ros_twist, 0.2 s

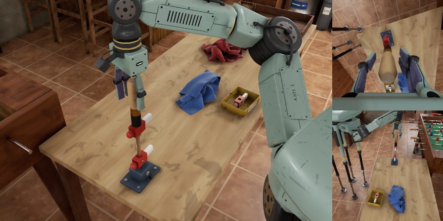R 652 124 330, 0 0 -100, 100 8 0, 60. Base. Camera 96 417 806, 62 -45 -64, -58 -81 0

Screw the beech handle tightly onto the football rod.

twist: {linear: {x: -0.037, y: 0.152, z: -0.004}, angular: {x: 0.00, y: 0.00, z: 0.32}}
gripper: {position: 0.096}
cmd_vel: {linear: {x: 0.000, y: 0.000}, angular: {z: 0.00}}
